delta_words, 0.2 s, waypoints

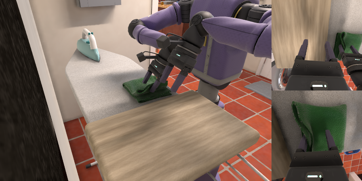R 52 353 617, -46 89 -7, -47 -17 87, 48. L 97 255 456, -43 88 -19, -41 0 91, 48. Camera 1273, 0 52 85, 100 0 0

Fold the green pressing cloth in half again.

R right 3 up 17 tipright 1 L right 0 tipaway 0
